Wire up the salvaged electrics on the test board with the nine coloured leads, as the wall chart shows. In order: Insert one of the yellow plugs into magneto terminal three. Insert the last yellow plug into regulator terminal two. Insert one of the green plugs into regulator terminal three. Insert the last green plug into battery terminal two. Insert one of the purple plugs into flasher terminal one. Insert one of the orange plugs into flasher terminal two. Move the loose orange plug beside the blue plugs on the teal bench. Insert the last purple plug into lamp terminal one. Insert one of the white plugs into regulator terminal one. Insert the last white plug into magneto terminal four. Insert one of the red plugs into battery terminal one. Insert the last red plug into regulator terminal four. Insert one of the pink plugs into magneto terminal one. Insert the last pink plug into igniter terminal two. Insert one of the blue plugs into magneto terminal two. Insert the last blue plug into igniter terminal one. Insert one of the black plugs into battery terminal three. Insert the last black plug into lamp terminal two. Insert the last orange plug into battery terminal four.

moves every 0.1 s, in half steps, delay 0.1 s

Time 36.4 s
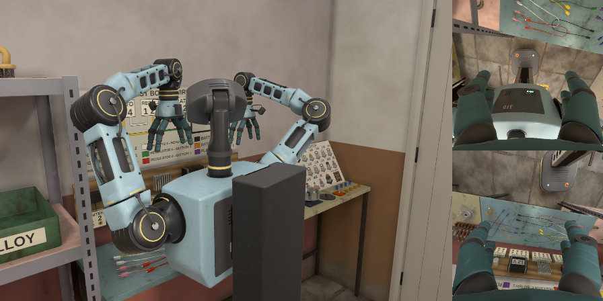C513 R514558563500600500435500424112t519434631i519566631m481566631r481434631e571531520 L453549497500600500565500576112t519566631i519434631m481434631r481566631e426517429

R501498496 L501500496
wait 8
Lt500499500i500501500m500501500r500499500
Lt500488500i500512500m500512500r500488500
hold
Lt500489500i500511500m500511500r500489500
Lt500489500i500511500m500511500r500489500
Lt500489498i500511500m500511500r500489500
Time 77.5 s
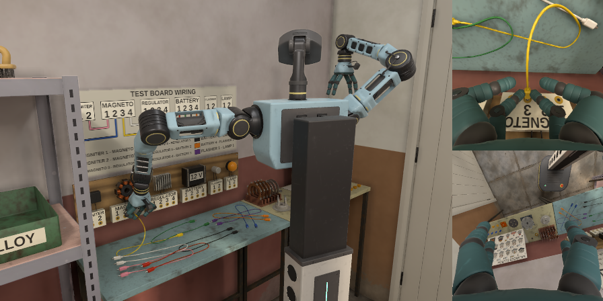C513 R632517633500600500407500463112t519434631i519566631m481566631r481434631e663490569 L402642571477593528424501435029t519523609i519477609m481489633r481511633e439538507

L495500505
L497500506
hold
hold
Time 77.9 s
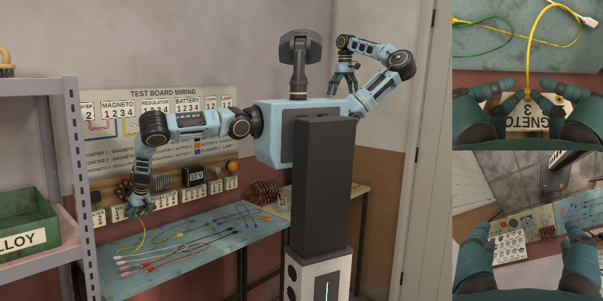C513 R632517633500600500407500463112t519434631i519566631m481566631r481434631e663490569 L402642572477593528424501435029t519523609i519477609m481489633r481511633e439539507

hold
L502500498
L505498493
hold
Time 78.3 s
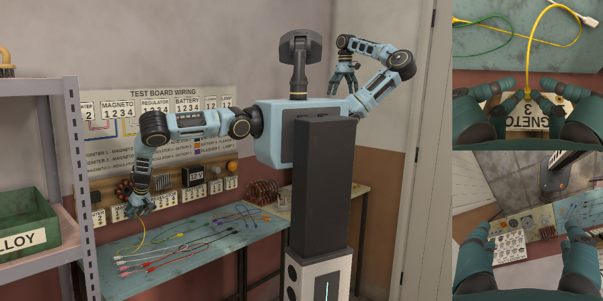C513 R632517633500600500407500463112t519434631i519566631m481566631r481434631e663490569 L402642572477593528424501435029t519523609i519477609m481489633r481511633e439539507

L503498494
L500498498
L498498502
L495498505
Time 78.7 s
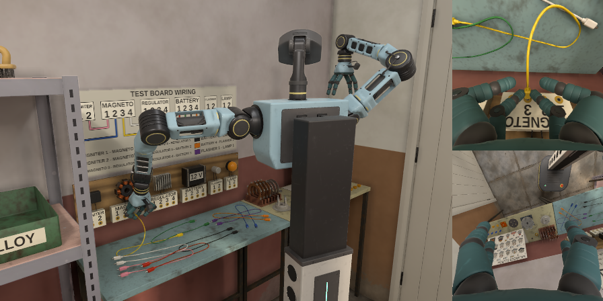C513 R632517633500600500407500463112t519434631i519566631m481566631r481434631e663490569 L402642571477593528424501435029t519523609i519477609m481489633r481511633e439538507

hold
L496500503
hold
L498500502
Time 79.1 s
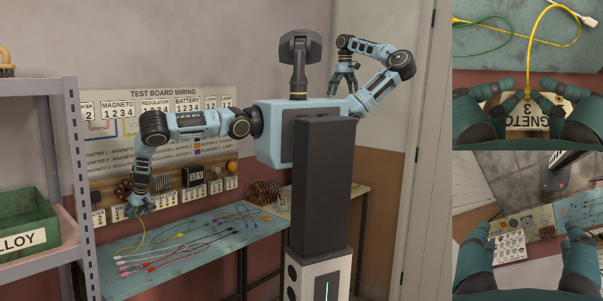C513 R632517633500600500407500463112t519434631i519566631m481566631r481434631e663490569 L401642572477593528424501435029t519523609i519477609m481489633r481511633e439539507

hold
hold
L502500498
L505500493
